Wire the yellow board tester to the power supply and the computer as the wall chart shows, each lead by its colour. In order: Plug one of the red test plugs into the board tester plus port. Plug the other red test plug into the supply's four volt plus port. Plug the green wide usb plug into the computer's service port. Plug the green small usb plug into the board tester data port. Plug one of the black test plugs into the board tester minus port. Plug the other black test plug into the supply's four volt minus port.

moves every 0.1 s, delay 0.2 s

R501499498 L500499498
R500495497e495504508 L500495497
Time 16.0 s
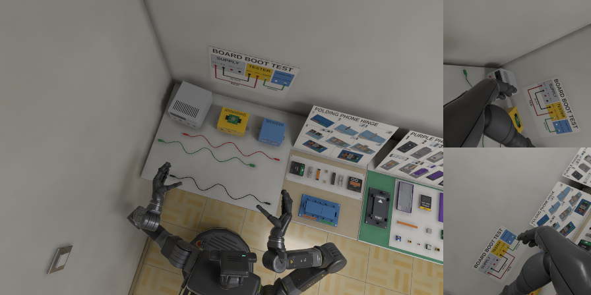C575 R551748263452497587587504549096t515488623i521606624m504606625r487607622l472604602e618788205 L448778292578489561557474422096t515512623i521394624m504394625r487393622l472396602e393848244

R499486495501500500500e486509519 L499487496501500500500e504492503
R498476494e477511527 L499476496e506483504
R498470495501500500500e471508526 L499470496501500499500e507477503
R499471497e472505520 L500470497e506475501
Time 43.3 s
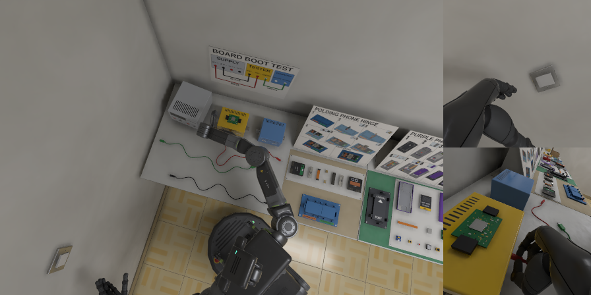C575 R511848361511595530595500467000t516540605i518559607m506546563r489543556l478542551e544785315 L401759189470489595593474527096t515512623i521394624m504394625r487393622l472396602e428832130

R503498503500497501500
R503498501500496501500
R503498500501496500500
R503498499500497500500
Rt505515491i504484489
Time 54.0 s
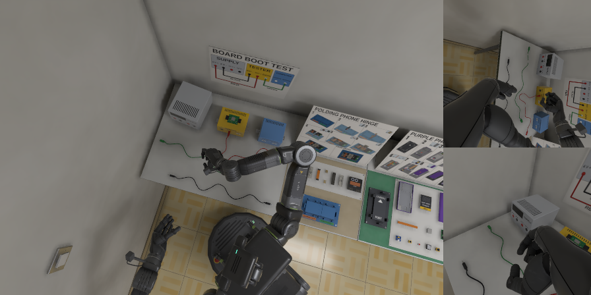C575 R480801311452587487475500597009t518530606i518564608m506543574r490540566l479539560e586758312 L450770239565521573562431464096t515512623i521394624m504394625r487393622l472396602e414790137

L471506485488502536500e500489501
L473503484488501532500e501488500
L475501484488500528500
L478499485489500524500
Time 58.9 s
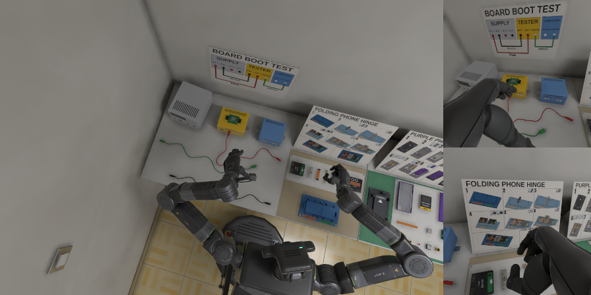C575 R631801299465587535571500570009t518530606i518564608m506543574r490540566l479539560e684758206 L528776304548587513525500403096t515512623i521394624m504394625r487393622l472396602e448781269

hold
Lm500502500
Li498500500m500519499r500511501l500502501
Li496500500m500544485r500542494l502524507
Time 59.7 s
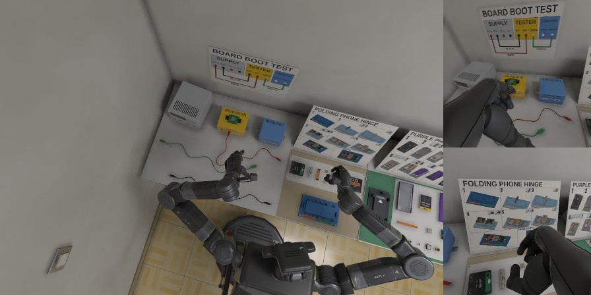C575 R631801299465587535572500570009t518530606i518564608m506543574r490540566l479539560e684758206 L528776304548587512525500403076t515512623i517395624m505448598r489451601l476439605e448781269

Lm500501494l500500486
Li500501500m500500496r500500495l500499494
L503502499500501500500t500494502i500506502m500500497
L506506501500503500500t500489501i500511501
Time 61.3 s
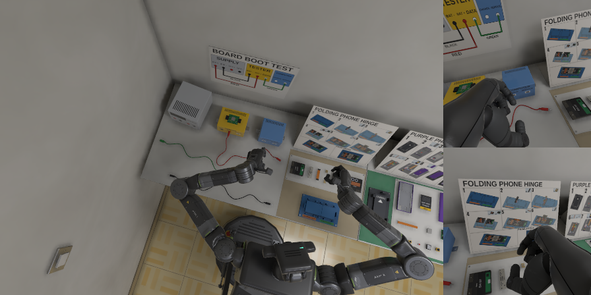C575 R631801299465587535572500570009t518530606i518564608m506543574r490540566l479539560e684758206 L557809315546589493484501401016t517475606i517432608m506457575r490460566l479461560e459797279

L539543515501515501500t501498501m500500501e529518512
L538542515501515501500t501498500i500501501m500500501
L536539514501514501500t501490497i502510496m500500497r500500497l500500498
L532535512501512501500t500498500i500501500m500500501r500501500l499500500
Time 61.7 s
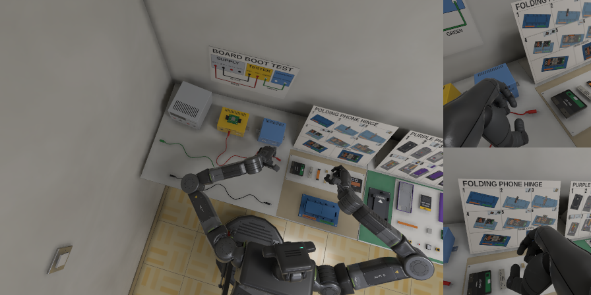C575 R631801299465587535572500570009t518530606i518564608m506543574r490540566l479539560e684757206 L573828322541590483462500408013t517473606i518435607m506456574r490459566l479461560e472806285

L524527509501509501500t500502501i499495502r500500501
L517518506501507500500m500500502l500500501
L509510503
hold
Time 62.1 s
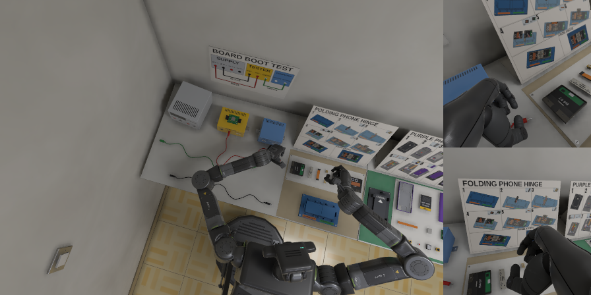C575 R631801299465587535572500570009t518530606i518564608m506543574r490540566l479539560e684757206 L585841326536591478448500415009t518470606i518436607m506456574r490460566l478461559e482811288

L500499500500500500500
hold
hold
L497505500
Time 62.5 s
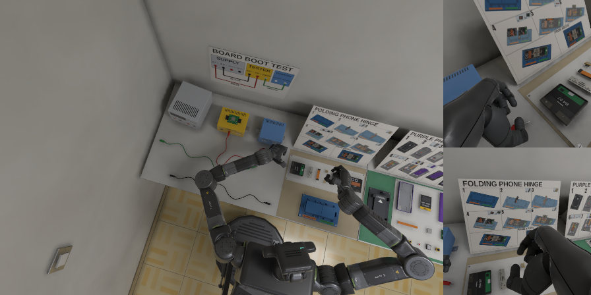C575 R631801299465587535572500570009t518530606i518564608m506543574r490540566l479539560e684757206 L586843327536591477446500416011t518471606i517434608m506456574r490460566l479461559e483812288

L495511501501501500500
L491520501501502500500
L490524502500503500500
L491525501
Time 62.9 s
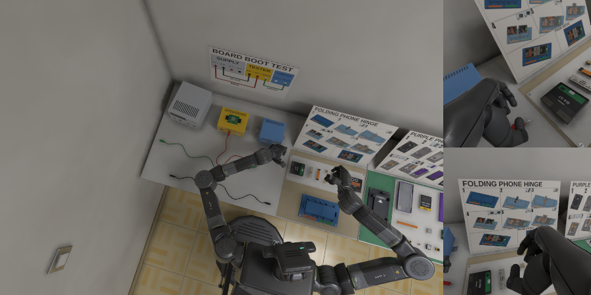C575 R631801299465587535572500570009t518530606i518564608m506543574r490540566l479539560e684757206 L585846327535591477445500417011t518471606i517434608m506456574r490460566l479461559e482814287

L495519501500501500500
L498512499
L499507499
hold
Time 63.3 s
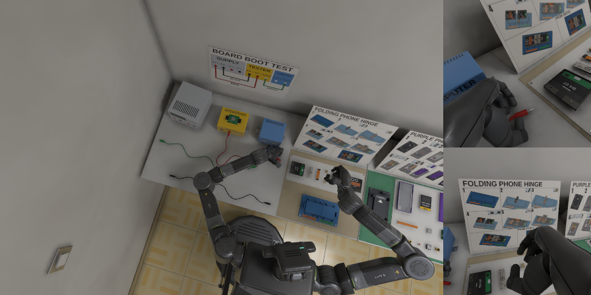C575 R631801299465587535572500570009t518530606i518564608m506543574r490540566l479539560e684757206 L583855328535591476443500418011t518471606i517434608m506456574r490460566l479461559e480817286

hold
hold
Lt500495500i501505500
hold
Li501505500
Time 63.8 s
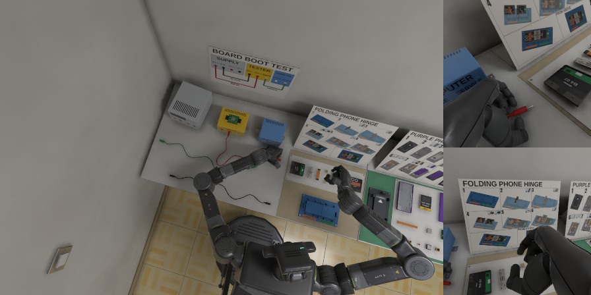C575 R631801299465587535572500570009t518530606i518564608m506543574r490540566l479539560e684757206 L583856327535591476443500418011t518471606i518434608m506456574r490460566l479461559e480818285

Li500505500
Lt500499500i500505500
Lt500498500i500505500
Lt500497500i501505500
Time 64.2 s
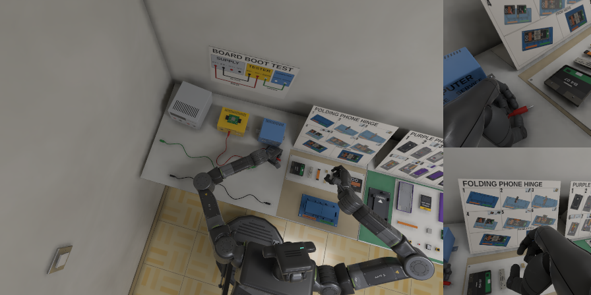C575 R631801299465587535572500570009t518530606i518564608m506543574r490540566l479539560e684757206 L583856328535591476443500418003t518466606i518441608m506456574r490460566l479461559e480818285

Lt500498498i501504497r500500499
L500500499t501489493i502511492m500500497r500500497l500500498
Lt503481488i504517487l501500497
Lt503479487i504518486m500500497r500500497
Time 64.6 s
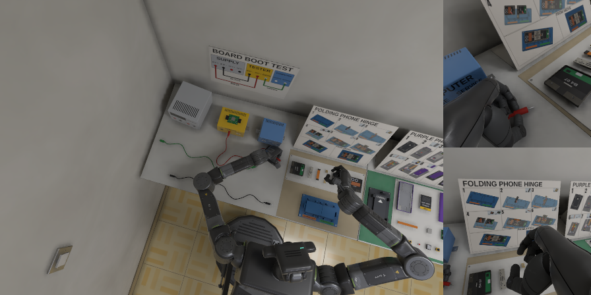C575 R631801299465587535572500570009t518530606i518564608m506543574r490540566l479539560e684757206 L583856328535591476443500418000t517466606i519445608m506457574r490460566l479461559e480818285

Lt503479487i505520486m500500497r500500497l501499497
Lt502483490i504517489m500500497
Lt502487493i503513492m500500497r500500497l500500498
Lt501491495i502510494m500500497r500500497l500500498
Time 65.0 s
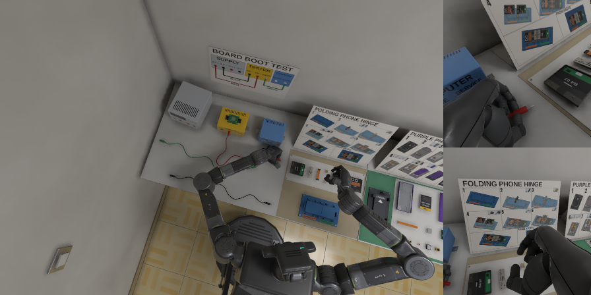C575 R631801299465587535572500570009t518530606i518564608m506543574r490540566l479539560e684757206 L583856327535591476443500418000t518464605i519445608m506456570r491460562l479460556e480818285

Lm500500497l500500498
L499497499m500500497r499499497l500499498
L499494499
L498488500m500499498l500499499
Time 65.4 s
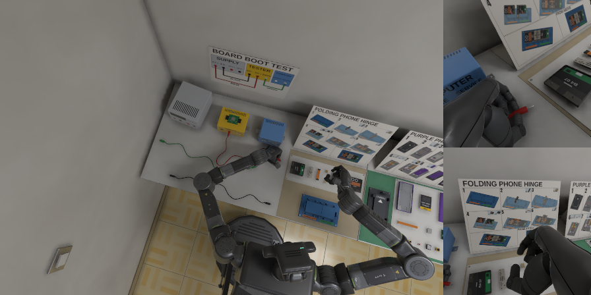C575 R631801299465587535572500570009t518530606i518564608m506543574r490540566l479539560e684757206 L583856328535591476443500418000t518465606i519445608m507456566r491460559l479460553e480818285

L496481500500498500500
L490471502500495500500m500499498r500499499l500499499
L482464503500491500500
L473458506500487499500
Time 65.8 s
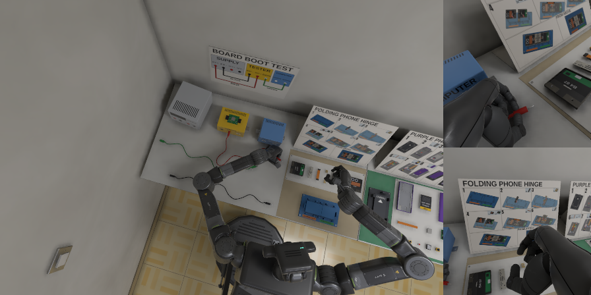C575 R631801299465587535572500570009t518530606i518564608m506543574r490540566l479539560e684757206 L582852328535591477444500417000t518465606i519445608m507455564r490459557l478459552e479815286

L465459507500484499500
L457468510501483499500t501488494i502512493r500499499
L450480511500483499500t502487493i503513492
L444491513500483499500t502485491i503515490
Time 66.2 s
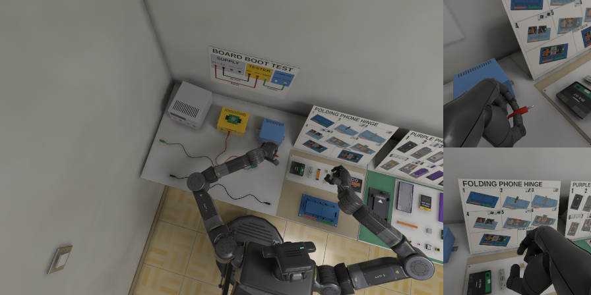C575 R631801299465587535572500570009t518530606i518564608m506543574r490540566l479539560e684757206 L571837330539590484460501408000t518465606i519445608m507455562r490458556l478458551e469808283

L441496513500482499500t501489494i501511493
L440499514500482499500t501490495i502509494
L441499514500483499500
L440499514500483499500
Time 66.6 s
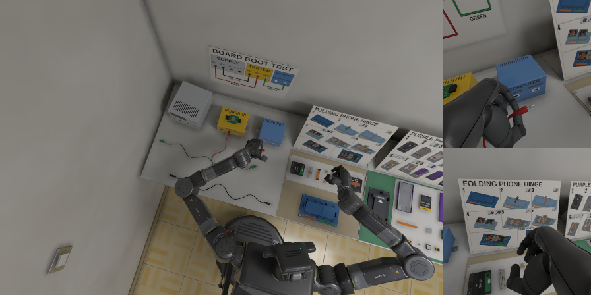C575 R631801299465587535572500570009t518530606i518564608m506543574r490540566l479539560e684757206 L550833336544590494483502402000t518465606i520445608m507455562r490457556l478458551e455806275

L440499514500483500500
L441500513500483500500
L441499514500482500500
L440499514501482499500
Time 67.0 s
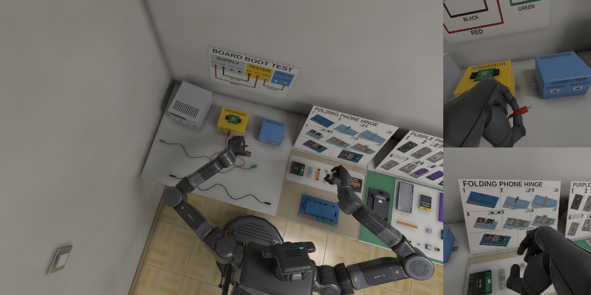C575 R631801299465587535572500570009t518530606i518564608m506543574r490540566l479539560e684757206 L527833342545589504505502400000t518465606i519445608m507455562r490457556l478458551e444803265

L440499514501482499500
L441498514501482499500
L441498514500482500500
L442499514500483500500
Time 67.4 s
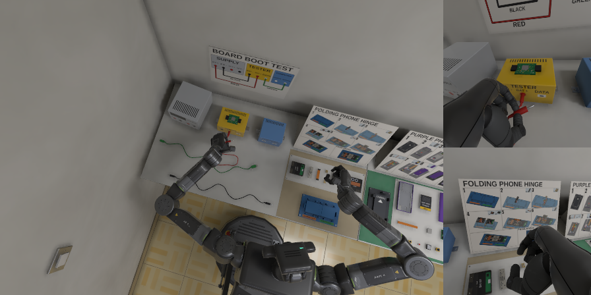C575 R631801299465587535572500570009t518530606i518564608m506543574r490540566l479539560e684757206 L504833348544589515529502404000t518465606i519445608m507455562r490457556l478458551e437800256

L441499514500483500500
L442499514500482499500
L441498514501482499500
L442499514501482499500
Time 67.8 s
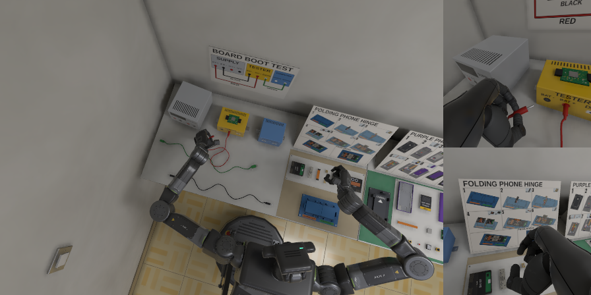C575 R631801299465587535572500570009t518530606i518564608m506543574r490540566l479539560e684757206 L481833354540588525550502413000t518465606i519445608m507455562r490457556l478458551e434798251

L442498514501482500500
L442499514500482500500
L443500514500482500500t502489494i502510494
L446505513501482499500t502487493i503512492e503500506
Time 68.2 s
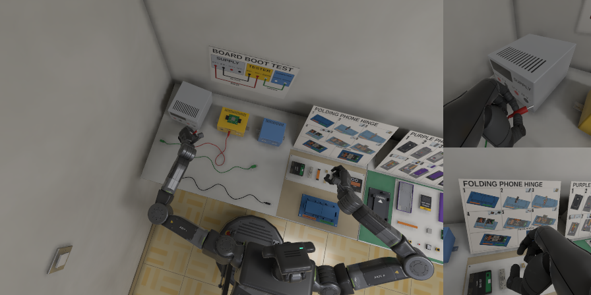C575 R631801299465587535572500570009t518530606i518564608m506543574r490540566l479539560e684757206 L458833360534588534569502428000t518465606i519445608m507455562r490457556l478458551e434797250

L450512512501482499500t502485491i503514490
L457523511501483500500t503482490i504516489
L465531510500484500500t503480488i504518487
L476531510500487500500t503479486i505520485
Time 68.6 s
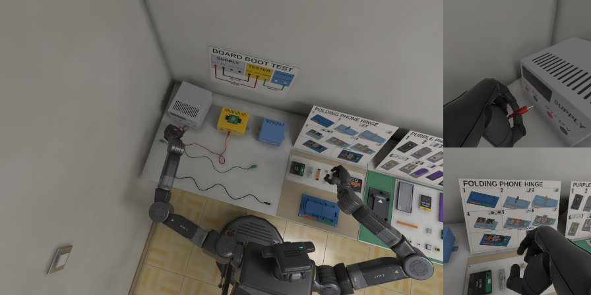C575 R631801299465587535572500570009t518530606i518564608m506543574r490540566l479539560e684758206 L437837365526587542584500446000t518464606i519445608m507455562r490457556l478458551e435799253

L486523511500491500500
L496511510501495500500
L501503507t502483490i504517489
L502499503t502487493i503513492m500499499r500499499l500499499
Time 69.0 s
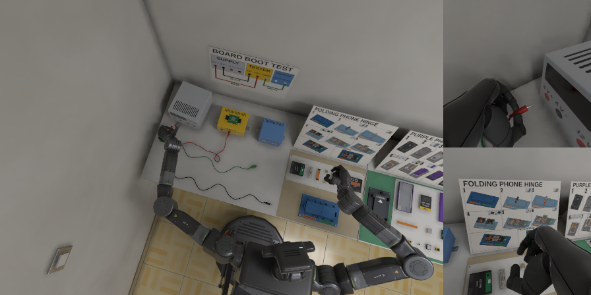C575 R631801299465587535572500570009t518530606i518564608m506543574r490540566l479539560e684758206 L427848370520587545591500459000t518464606i519445608m507455562r490457556l478458551e439803259

Lt501491495i502510494
hold
Lm500501501l500501500
hold
